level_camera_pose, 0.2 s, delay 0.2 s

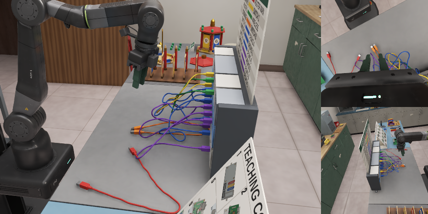R -71 393 884, -20 97 11, 48 0 87, 24. Base. Camera 591, 0 48 88, 100 0 0
R482598471480597511548500587024 B500500500

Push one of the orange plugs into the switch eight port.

R479618474465593510528500596024
